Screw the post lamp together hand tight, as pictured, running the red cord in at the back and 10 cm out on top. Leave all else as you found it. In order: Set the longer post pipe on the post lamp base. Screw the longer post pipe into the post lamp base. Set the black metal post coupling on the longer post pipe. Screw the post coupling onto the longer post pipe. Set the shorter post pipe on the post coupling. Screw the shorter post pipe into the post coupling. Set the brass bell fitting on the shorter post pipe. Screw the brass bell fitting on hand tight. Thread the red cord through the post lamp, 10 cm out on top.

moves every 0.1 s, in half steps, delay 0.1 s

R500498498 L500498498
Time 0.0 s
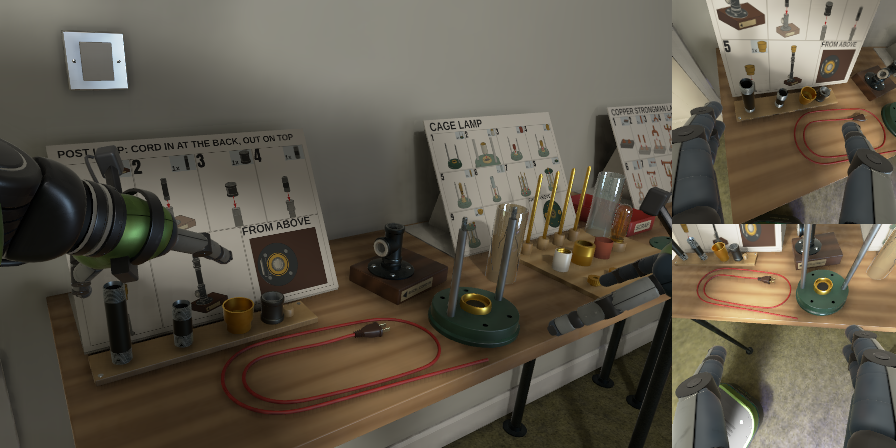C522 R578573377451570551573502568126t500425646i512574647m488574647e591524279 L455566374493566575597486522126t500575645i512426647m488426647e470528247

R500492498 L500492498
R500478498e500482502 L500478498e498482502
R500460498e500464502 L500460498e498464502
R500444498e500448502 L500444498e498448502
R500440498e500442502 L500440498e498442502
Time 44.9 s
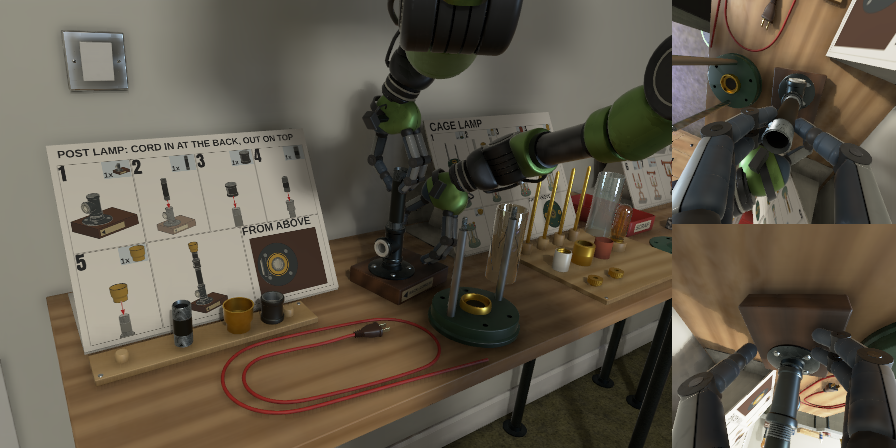C522 R543599474457590490567524430060t500461645i512539646m488538647e606510397 L531565462512598485435519574016t500518644i512484646m488484645e528495373

Ri500514502 L503498503504614499500
hold
hold
hold
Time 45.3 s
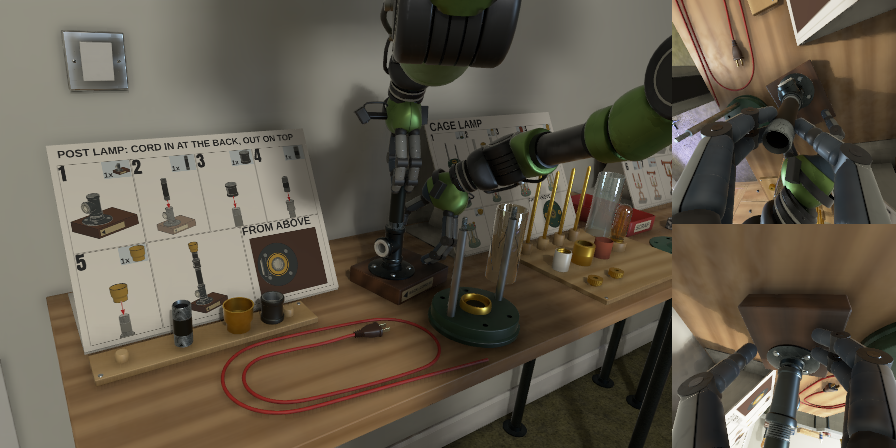C522 R543599474457590491567525430060t500461645i512538647m488538647e606510397 L531565462502598482486518597016t500518644i512484646m488484645e527497370

hold
Li500514494
Lt500487496i500511496m500507498
L500498500500496500500t500496499i500504499m500503499
L500498500500486500500t500501500i500499500m500499500
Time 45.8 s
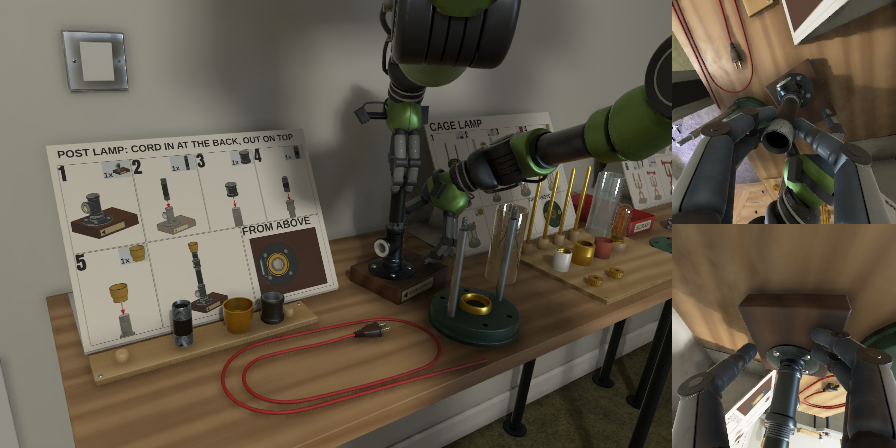C522 R543599474457590491568525430059t500461645i512538647m488538647e606510397 L531565462502598482488518598017t500518644i512484646m488484645e526497369

L498498498500448500500t500502500i500498500m500498500
L497498497500404500500t500503500i500497500m500497500
L495500497500370500500t500504500i500496500m500496500
L495500497500354502500t500507500i500493500m500494500
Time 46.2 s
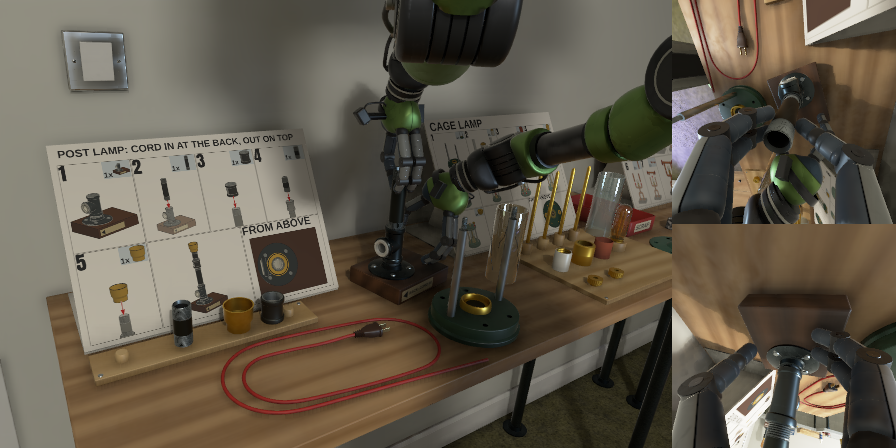C522 R543599474457590491568525430059t500461645i512538647m488538647e606510397 L531565462508598483460518590023t500522644i512481646m488481646e527497370

L495500497500346502500t500507501m500494501
L498500498503344503500t500503501
L498498498501344504500
Ri500515501 L497500497501344504500i500498500m500498500
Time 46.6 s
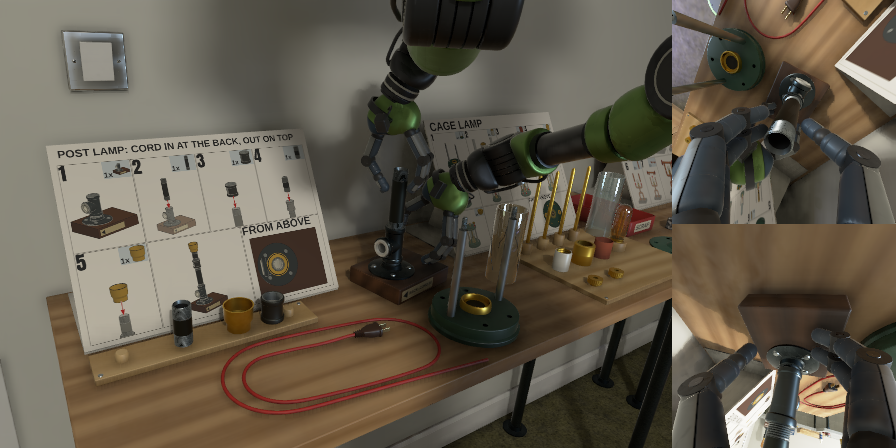C522 R543599474457590491568525430060t500461645i512538647m488538647e606510397 L531565462518598494407518532035t500528645i512475646m488475646e529493374

L497498497500344502500
L499498496498344502500
L499498496498344500500
L501498494498344500500
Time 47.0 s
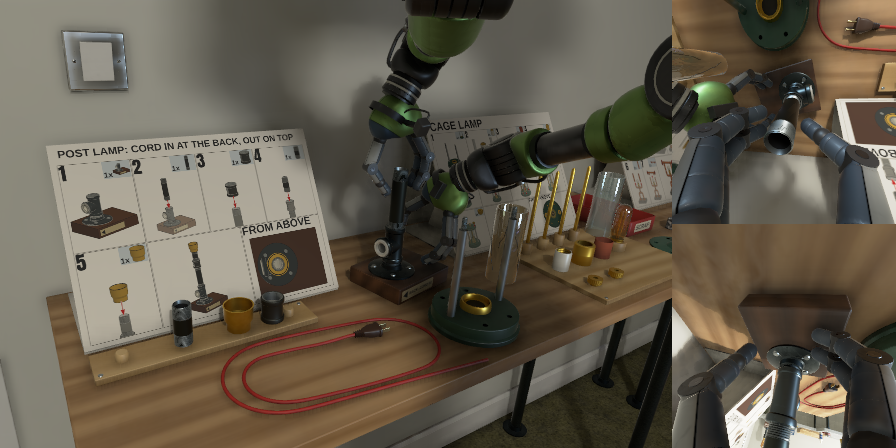C522 R543599474457590491567525430060t500461645i512538646m488538647e606510397 L531565462516598509414518452036t500527645i512474646m488474646e529487381

L501498494498344500500
L501498496498344500500
L501498496498344500500
L501498496498344500500
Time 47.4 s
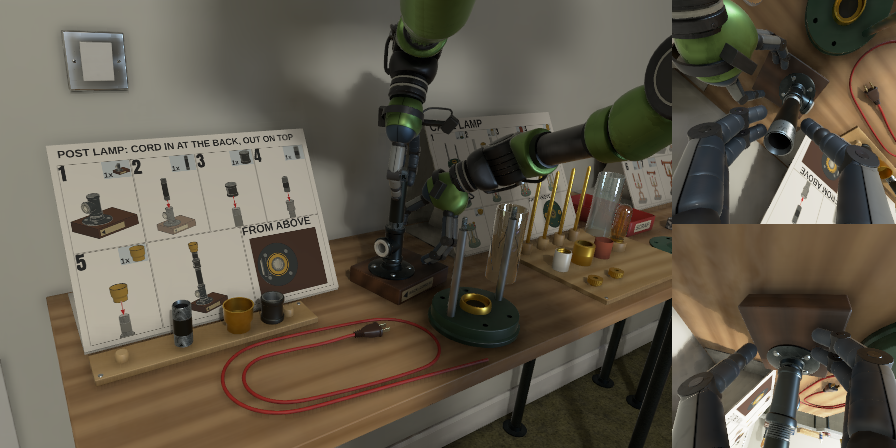C522 R543599474457590491567525430060t500461645i512538646m488538647e606510397 L532565462504598518478519404036t500527645i512473646m488474646e528481386

L501500496498344498500
L503500497500344498500
L504500499500344498500
Ri500515502 L504500499500344498500
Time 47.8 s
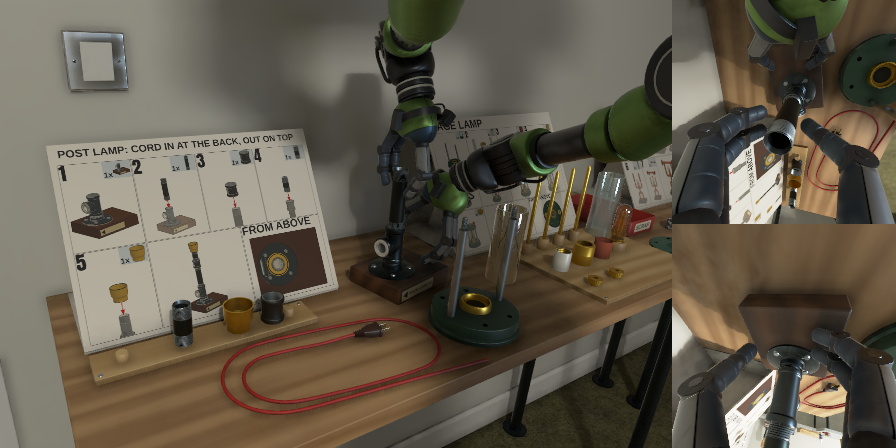C522 R543599474457590491567525430060t500461645i512538646m488538647e606510397 L532565462489598515557519420036t500527645i512473646m488474646e525482385

L502498502500344498500
L502498502499344496500
L502500502502344498500
L500500502502344498500
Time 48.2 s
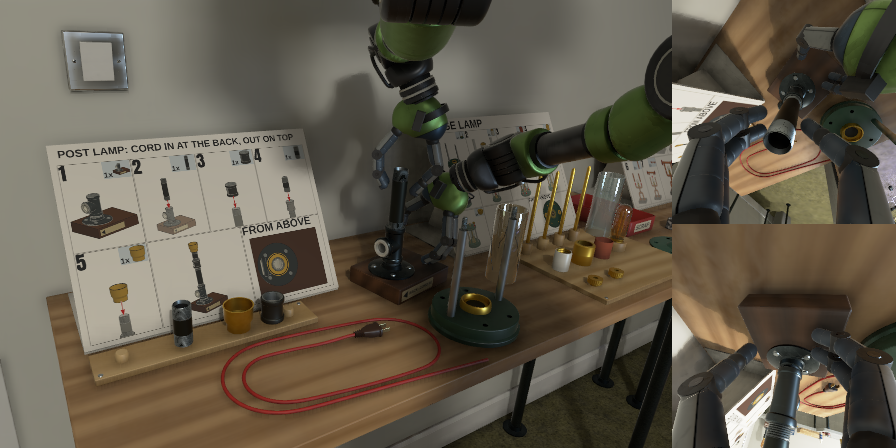C522 R543599474457590491567525430060t500461645i512538647m488538647e606510397 L532565462481598502598519489036t500527645i512473646m488474646e523489379

L500500502502344498500
L501498504503352497500
L503498503503392497500
L504500501504436499500
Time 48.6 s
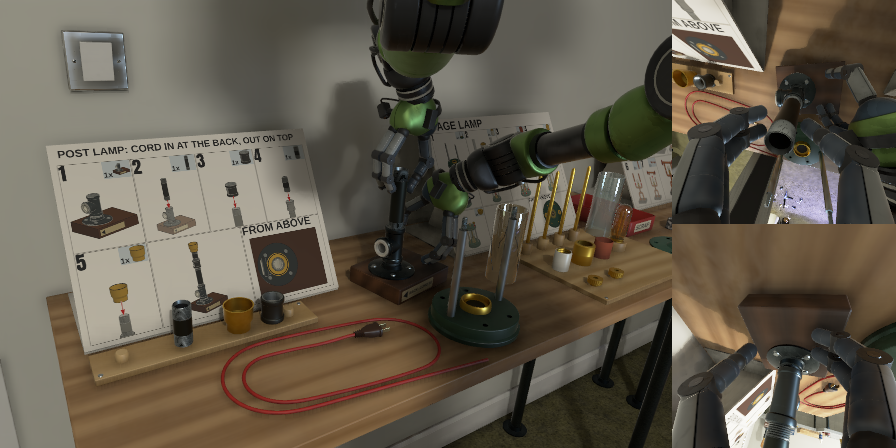C522 R543599474457590491568525431060t500461645i512538647m488538647e606510397 L531565462486598488575518564036t500527645i512473646m488474646e524495373

L502500502
hold
L500500500500498500500
L500500498
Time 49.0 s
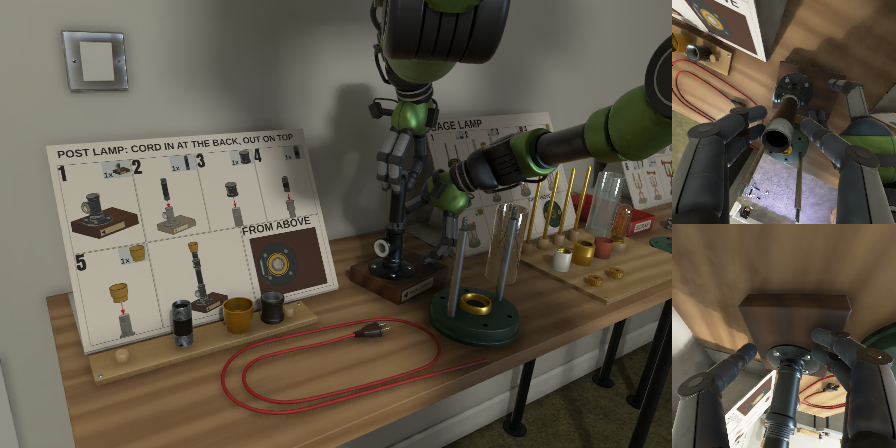C522 R543599474457590491568525431060t500461645i512538647m488538647e606510397 L532565462489599487562517577036t500527645i512473646m488474646e524496371

Lt500496500i500503500m500504500
L500500498500502500500t500489500i500511500m500511500
Lt500493498i500505499m500506499
L500500500500504500500t500498500i500501500m500502500
Lt500501500i500504500m500504500
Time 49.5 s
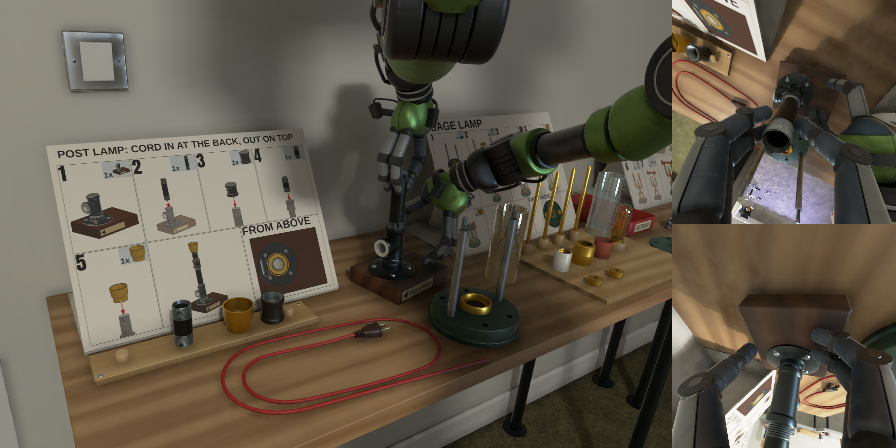C522 R543599474457590491568525430060t500461645i512538647m488538647e606510397 L532565462489599487562517576022t500520645i512480646m488481646e524497370

L500500500500504500500t500502501i500503501
L500500498500504500500
L500500498500506500500t500494499i500503499m500504499
L500500500500512500500t500482493i500512495m500513495
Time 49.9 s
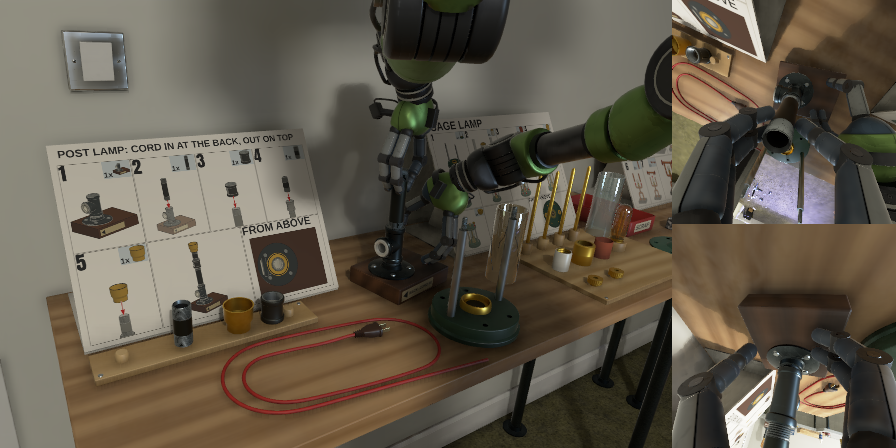C522 R543599474457590491568525431060t500461645i512538647m488538647e606510397 L532565462489598487564517575022t500522645i512482647m488482647e524496371

Ri500515501 L502500498498542500500t500475488i500518492m500519492
L502500498498580500500t500483492i500513495m500514494
L501498496500614500500t500484494m500514495
L501498496500636500500t500482493i500515495m500516494
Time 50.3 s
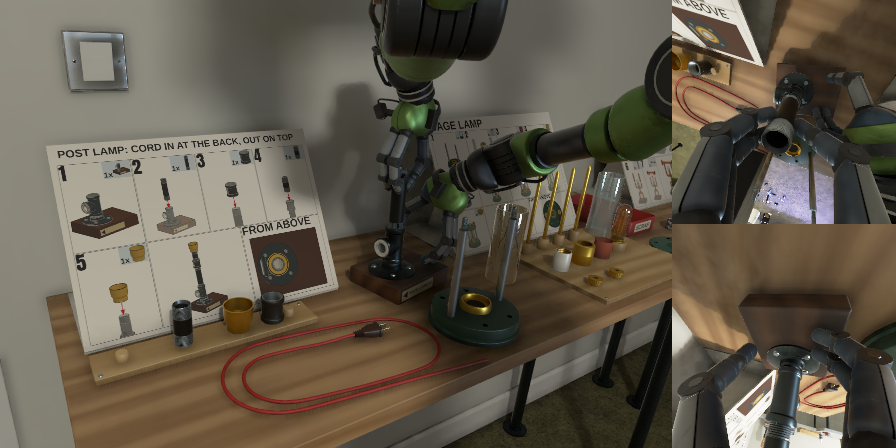C522 R543599474457590491567525430060t500461645i512538646m488538647e606510397 L532565462486598489576518562016t500517644i512484646m488484646e524495372

L501498494500646498500t500480491i500516494m500517493
L501498494500650498500t500477489i500517493m500518492
L499498494498650498500t500478490
L499498496498650498500t500479491i500516494m500517493
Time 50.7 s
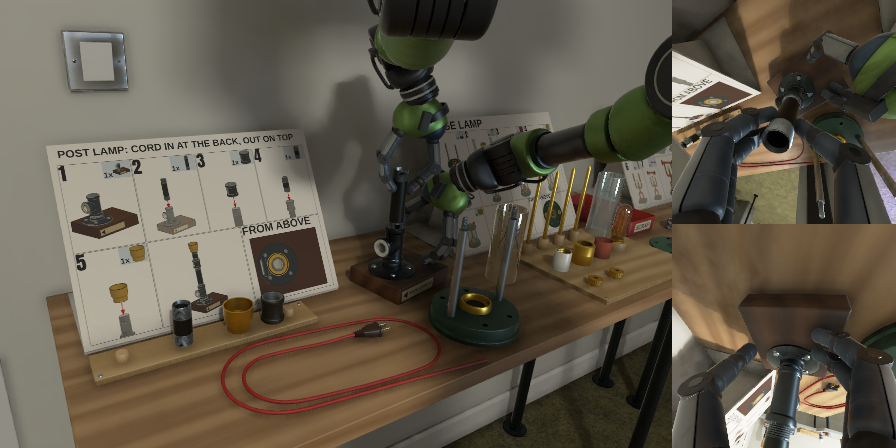C522 R543599474457590491567525430060t500461645i512538646m488538647e606510397 L532565462481598501598519495016t500518644i512484646m488485646e523491377

L497498497498652498500
L497498497498652498500
L497498497498652500500
L495498497498652500500
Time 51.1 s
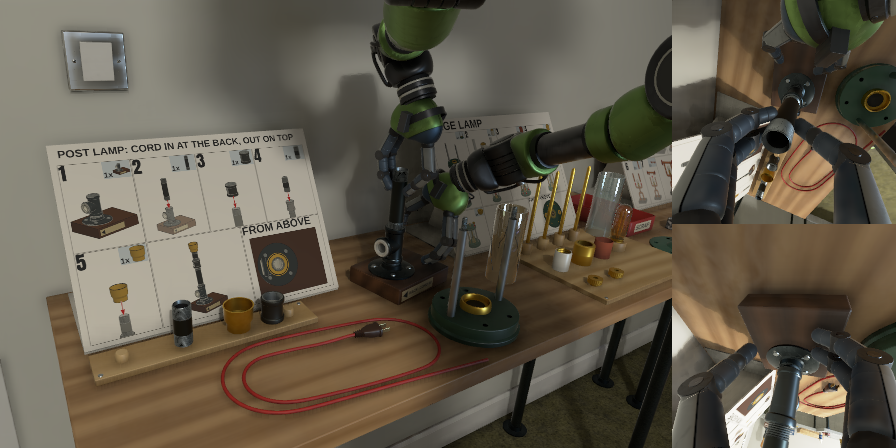C522 R543599474457590491568525431059t500461645i512538646m488538647e606510397 L532565461488598514564518426016t500518644i512485646m488485646e524484384

L495498497496650501500
L496498499497650503500t500480492i500515494
L496498499498652502500
L496498501498652502500
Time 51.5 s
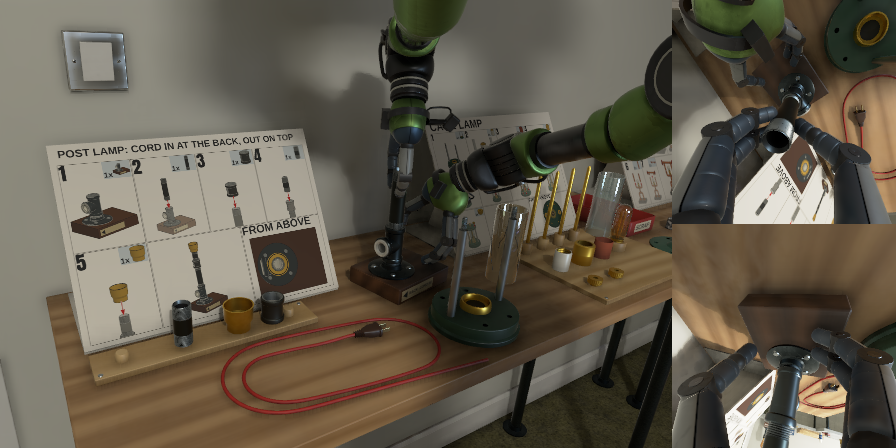C522 R543599474457590491568525431060t500461645i512538646m488538647e606510397 L531565461502598518491518402016t500518644i512484646m488485646e527480387

Ri500515502 L496498501498652502500
L496498501498652502500t500481492m500516494
L498498502500652502500
L498498502500652502500
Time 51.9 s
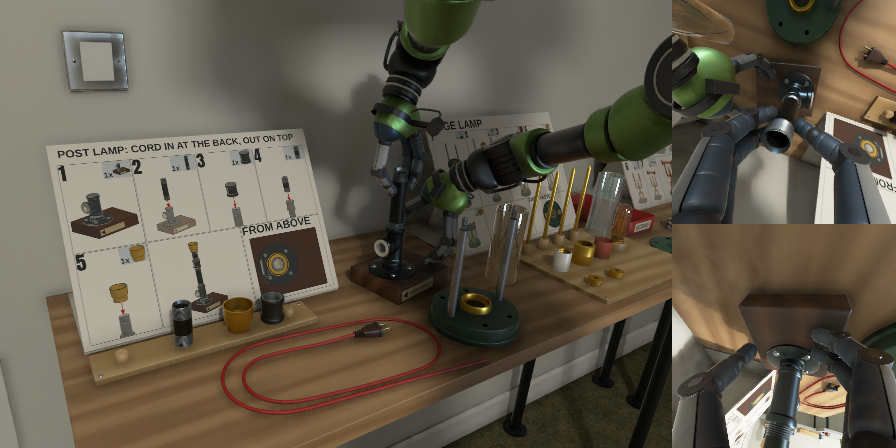C522 R543599474457590491568525431060t500461645i512538646m488538647e606510397 L531566462515598511423518439016t500518644i512484646m488485646e529483384

L498498502503652503500
L500498502503646503500
L500498498501608504500t500482493m500510495
L497500495501566504500t500484494m500506497
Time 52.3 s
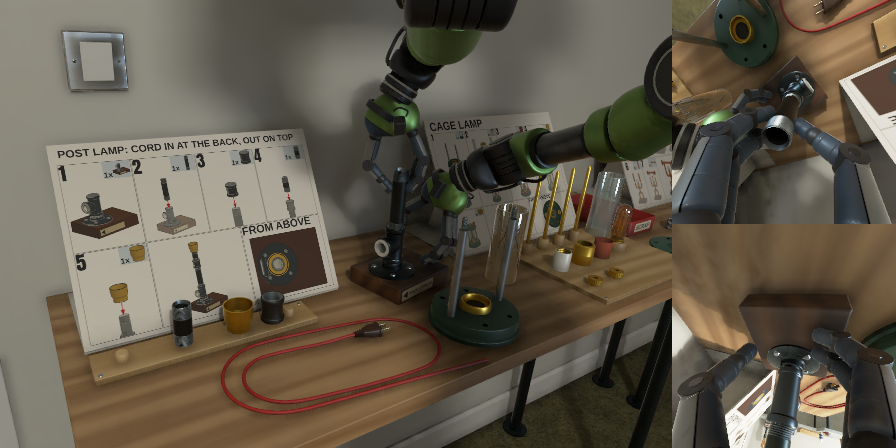C522 R543599474457590490567524430060t500461645i512539646m488538647e606510397 L531565463518598498403519512014t500517644i512482647m488490645e529490377

Lt500486495i500520492m500503498
Ri500514502 Lt500488495m500502499
Lt500488496i500520492m500501500
L496500491t500489496
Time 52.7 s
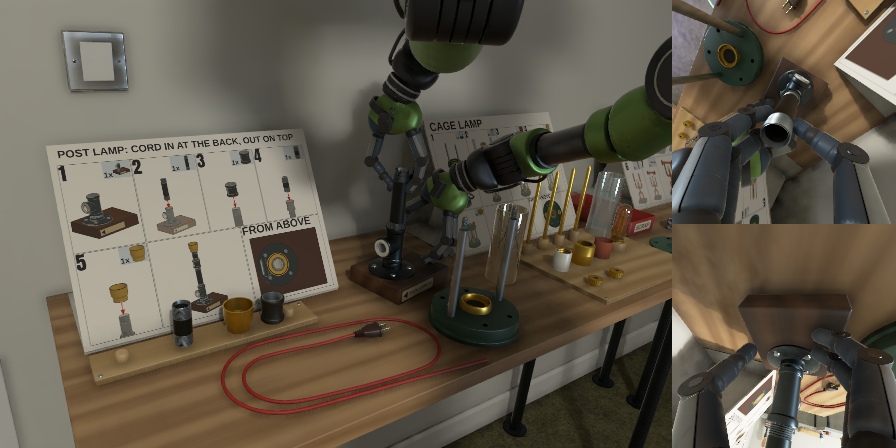C522 R543599474457590490567524430060t500461645i512539646m488538647e606510397 L531565463516599493409517538012t500516644i512480647m488492644e529492375

Lt500491497i500515495m500500499
Lt500497499i500505499m500500499
Lt500501500i500499500m500499500
Lt500502500i500498500m500498500
Ri500514502 Lt500503500i500497500m500496500
Lt500504500i500496500m500495500
Lt500513501i500490499m500478501
Lt500521501i500483499m500465501
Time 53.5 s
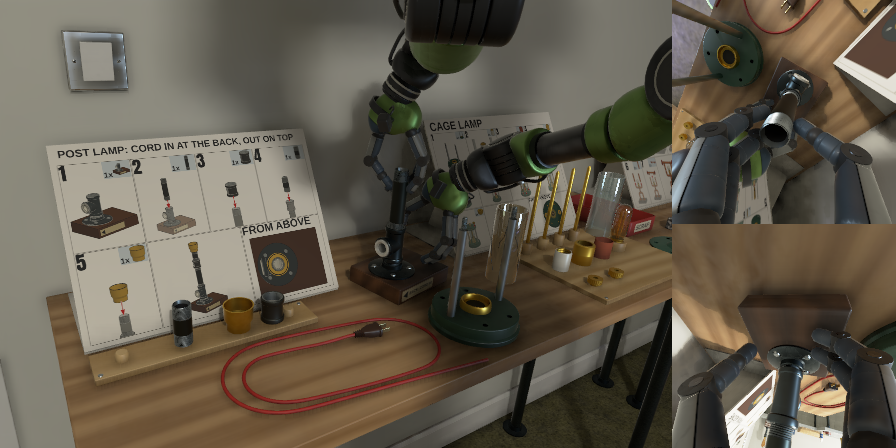C522 R543599474457590490567524430060t500461645i512538646m488538647e606510397 L531565463516599494410517539019t500520644i512476648m488490644e529493375

Lt500524501i500480499m500461500
Lm500476500
Lm500492500
Lt500503500i500497500m500502501
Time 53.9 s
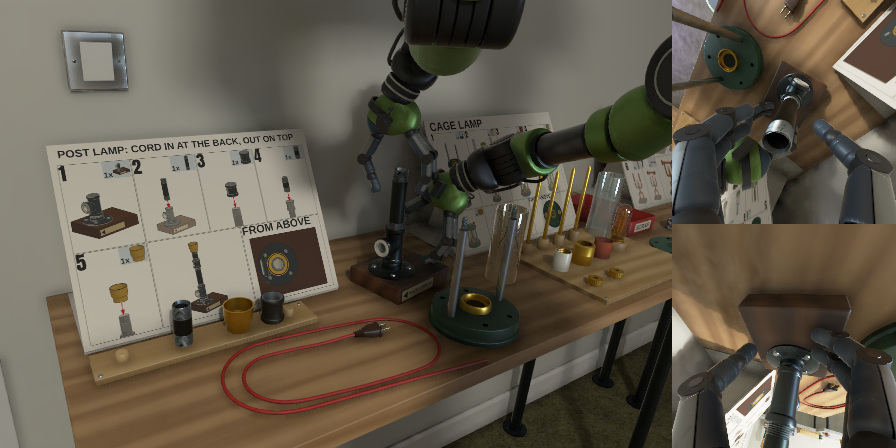C522 R543599474458590491568525431059t500461645i512538647m488538647e606510397 L531565462515599493410517539071t500544645i512457647m488453646e529493374

hold
hold
L500494498
L500476498500504500500
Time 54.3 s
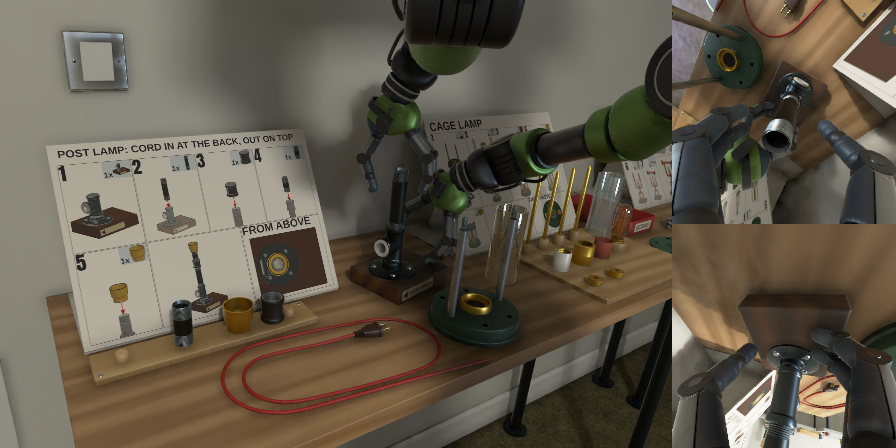C522 R543599474457590491568525430060t500461645i512538647m488538647e606510397 L531565462515599493410517539075t500546645i512454647m488454646e529493374

L500452498502508502500
L497422497503512503500
L488404490503518503500
L456416464503522505500
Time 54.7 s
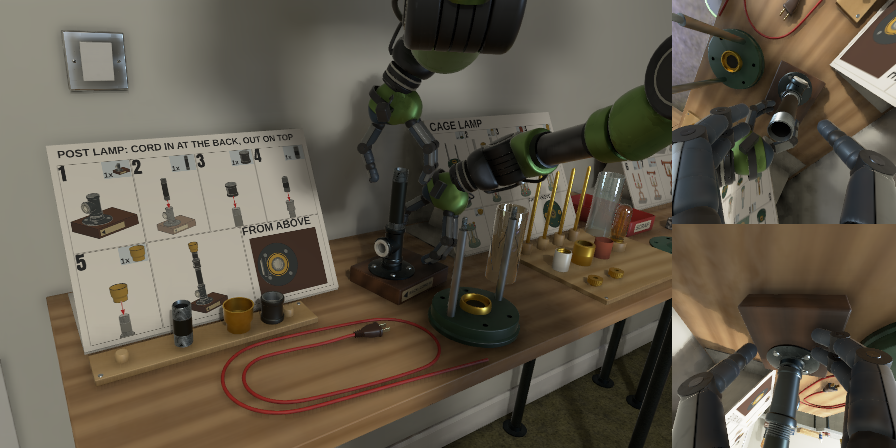C522 R543599474457590490568525430060t500461645i512538647m488538647e606510397 L531559462515599494411516542075t500546645i512454647m488454647e529495372

L420442439505526505500
L392480416506528507500
L380510407506528507500
Ri500515501 L381546409504528507500
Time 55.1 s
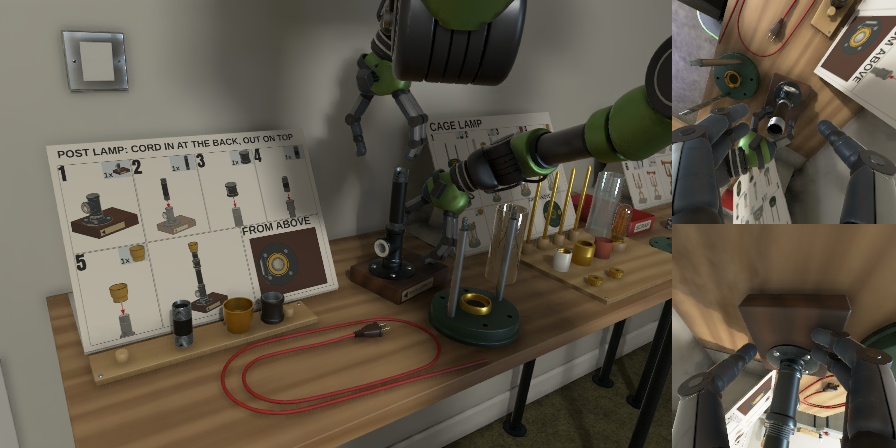C522 R543599474457590490567525430060t500461645i512538647m488538647e606510397 L521549455511599495417512554075t500546645i512454647m488454647e525502363

L388574413504528507500
L395594418504528507500
L398602422506526507500
L399604421506526507500
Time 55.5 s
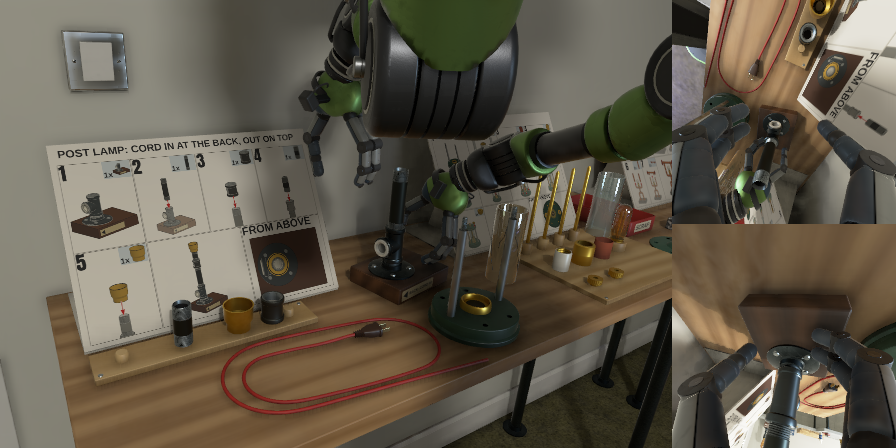C522 R543599474457590491568525431060t500461645i512538646m488538647e606510397 L503558441507600495426508566075t500546645i512454647m488454647e520510347

L404604424506526507500
L416602432506524507500
L432596447506522507500
L456584464505518505500
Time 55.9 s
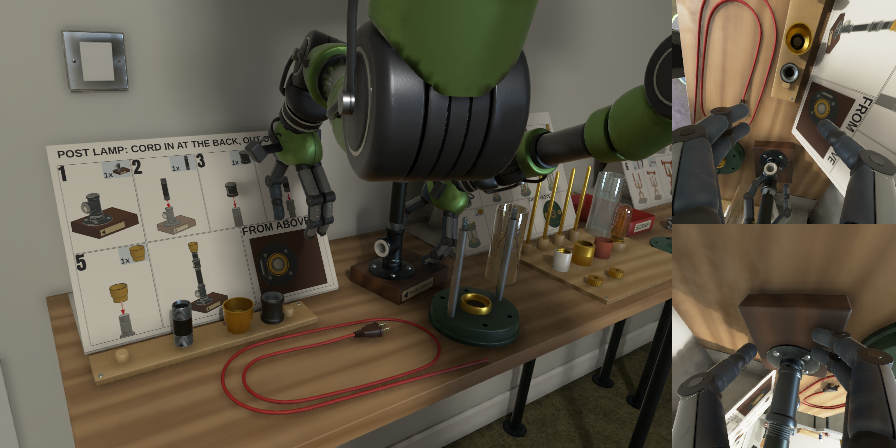C522 R543599474457590491568525431060t500461645i512538646m488538647e606510397 L488574430503600497436504576075t500546645i512454647m488454647e517514334

L475568479505514505500
L490546490
L497528495
L500514498500502502500
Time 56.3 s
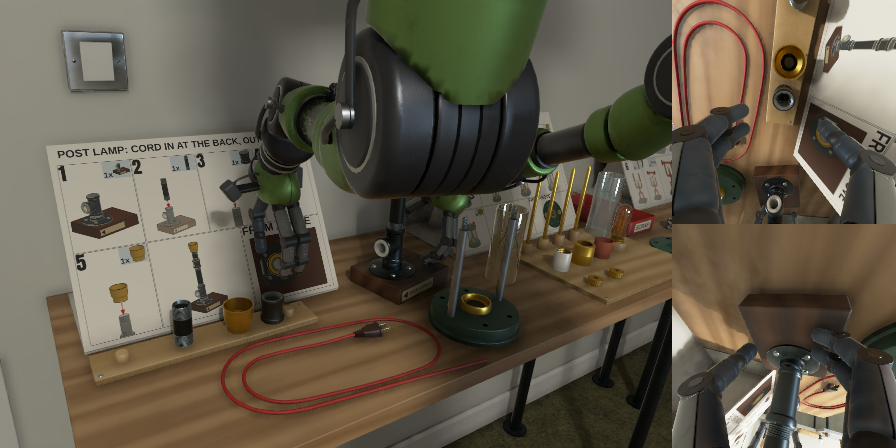C522 R543599474458590491568525431060t500461645i512538646m488538647e606510397 L482586425500600500442500582075t500546645i512454647m488454647e517515330

hold
hold
Ri500514502
hold
hold
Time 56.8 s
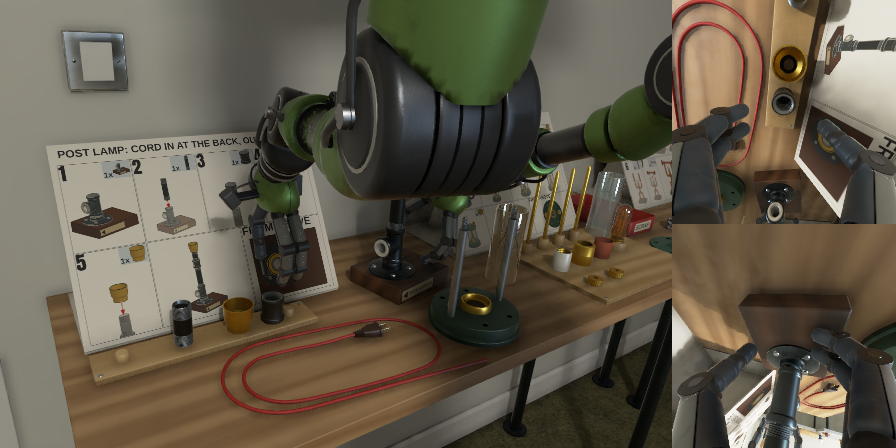C522 R543599474458590491568525431060t500461645i512538646m488538647e606510397 L482587425500600500443500582075t500546645i512454647m488454647e517515330

L502500502
R507514494 L507500503 B500502500
R512514498 L511500506 B500505500
R516514501 L514500509 B499508500
R521514504 L519500512 B499510500
R526514505 L524500515 B499512500
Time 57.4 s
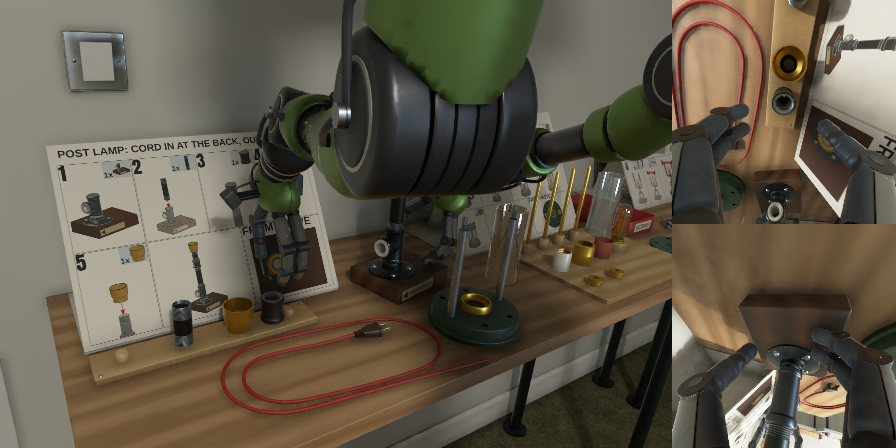C522 R543599474458590491568525431060t500461645i512538646m488538647e605510397 L482587425499600500443500582075t500546645i512454647m488454647e516515329

R528514506 L528500517 B499513500
R530516508 L531500520 B499514500
R535516509 L533500522 B499515500
R535516509i500513502 L536498523 B499516501
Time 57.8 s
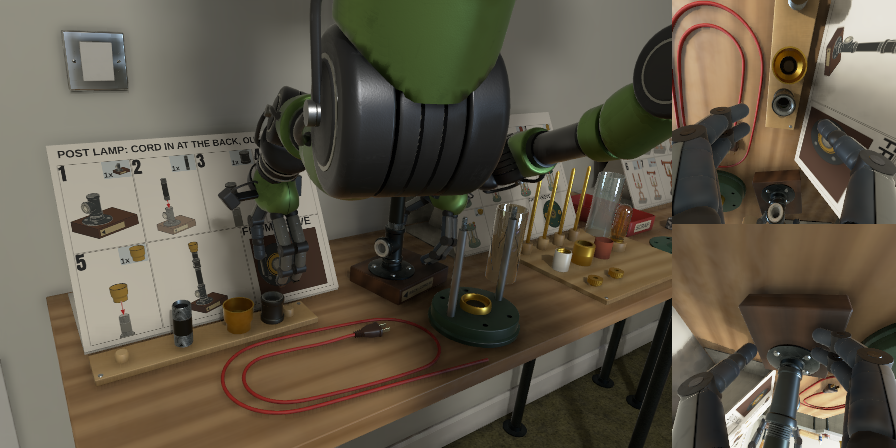C522 R543599474458590491568525431060t500461645i512539647m488538647e602509396 L481587425500600500443500582075t500546645i512454647m488454647e512514328

R535516511 L536500523 B499516501
R533516509 L535500521 B499515500
R530516508i500512502 L533500522 B499514500
R530516506 L531500520 B499512500
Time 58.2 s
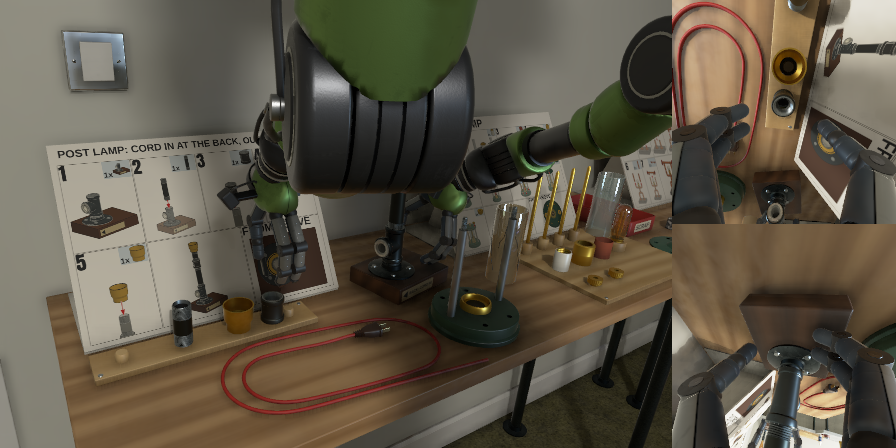C522 R542599474458590491568525431060t500461645i512539646m488538647e597508396 L481587424499600500443500582075t500546645i512454647m488454647e507514327

R525516503i500511502 L526498517 B499510500
R523516501 L521500514 B500508500
R518516498 L519500510 B500506500
R513516495 B500504500
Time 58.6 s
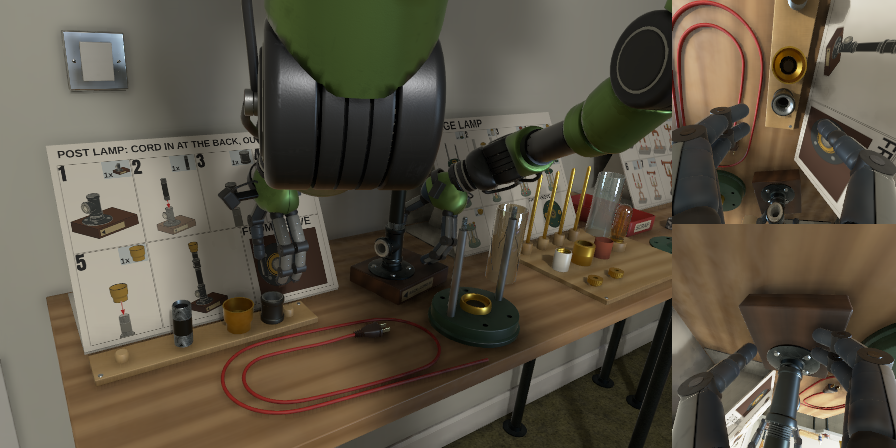C522 R543599474458590491568525431060t500461645i512539647m488538647e594507396 L481587425500600500443500582075t500546645i512454647m488454647e503513327

hold
Ri500511502
hold
hold
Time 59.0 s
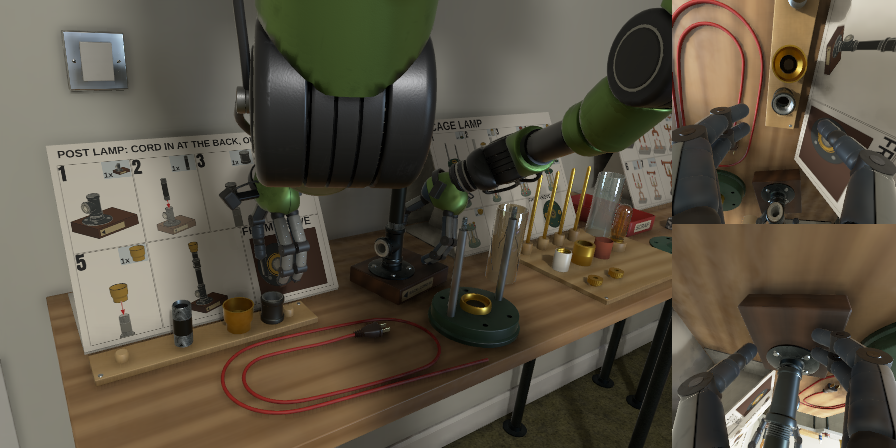C522 R543599474458590491568524431060t500461645i512538647m488538647e594507396 L482587425500600500443500582075t500546645i512454647m488454647e503513327

R503514493
hold
hold
R502504498500500500500 L500522500500502500500t500493500i500506500m500507500
R501508496i500513501 L498544498t500488500i500512500m500512500
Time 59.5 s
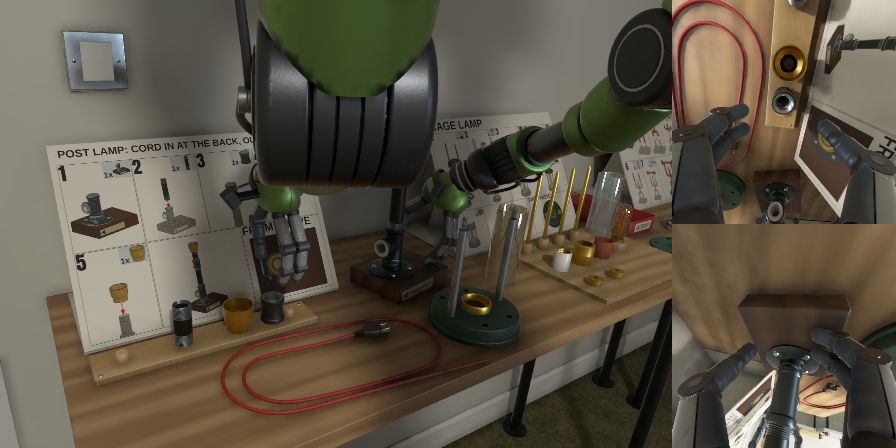C522 R543599474458590490568524430059t500461645i512538647m488538647e594507396 L482587425500600500443500582074t500546645i512454647m488455647e503513327

R501512494 L496568499500504500500t500488500i500512500m500512500
R502516491 L495580497500506500500t500488500i500512500m500512500
Ri500511501 L495578497t500488500i500512500m500512500
L497570497500506500500t500489500i500512500m500512500
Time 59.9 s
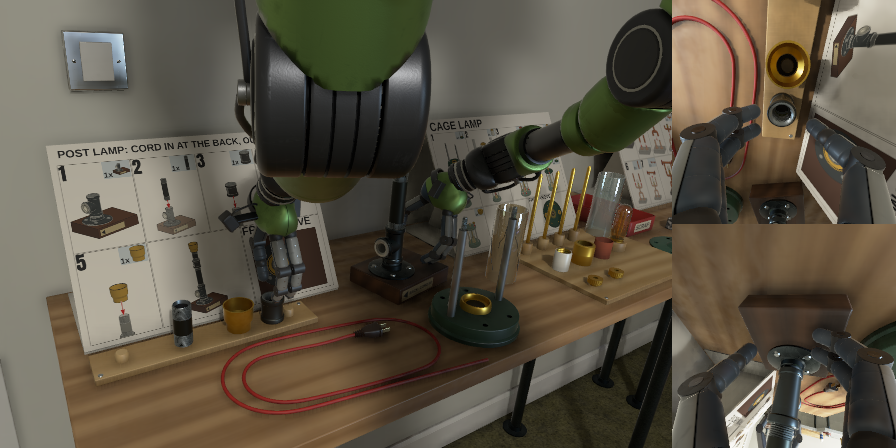C522 R543599474458590490568523430060t500461645i512539646m488538647e594507396 L481598425500600499445500583046t500532646i512468647m488469647e502512330

L498546498t500495499i500504499m500504499
L500526498t500486495i500511497m500511497
Lt500483494i500513496m500513496
R502514491 Lt500482493i500515495m500515495
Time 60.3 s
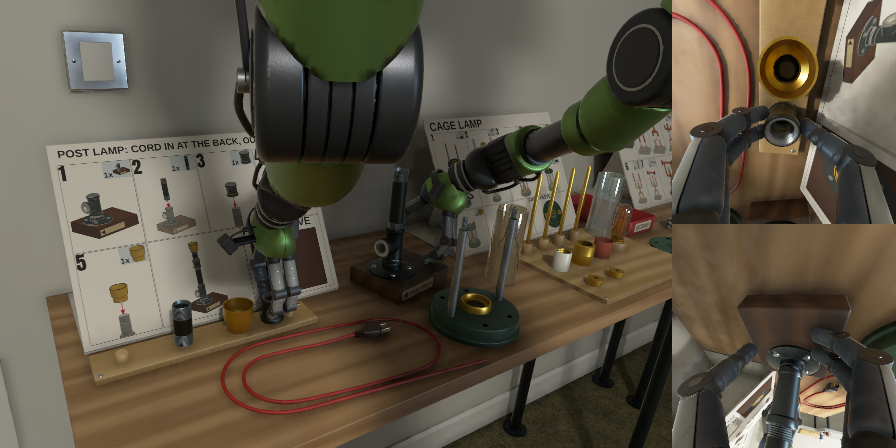C522 R543599474459590490568523430059t500461645i512538646m488538647e594507396 L481605425500600500446500584029t500523644i512476646m488476646e501511333

Lt500479491i500517494m500518494
Lt500478491i500517494m500519494
hold
Li500518494
hold
hold
hold
Ri500513502
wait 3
L502498500
L500478500
L500450500
L500412502t500484495i500513497m500515496
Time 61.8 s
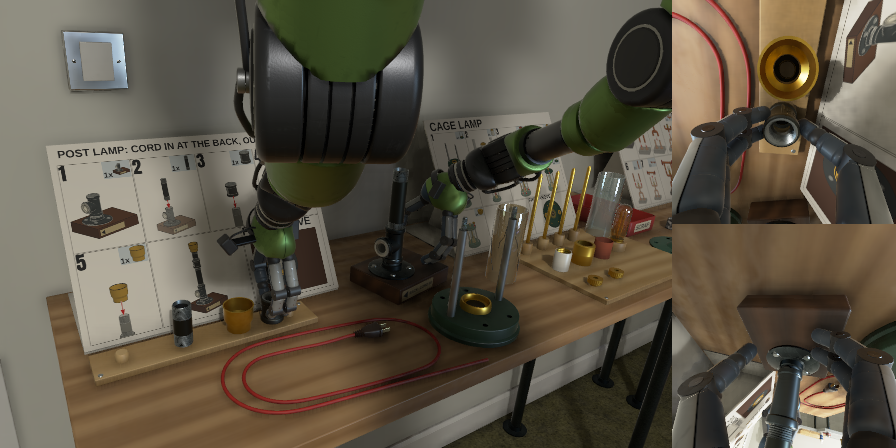C522 R543599474459591490568523430059t500461645i512538646m488538647e594507396 L481604425500600499446500584027t500522644i512477645m488477646e501511333

L505384503500498500500t500486496i500511497m500513496
L526370517500490500500t500485495i500512496m500514496
L550368534500480500500t500483494i500514496m500516495
L575374554500470500500t500481493i500516495m500517495
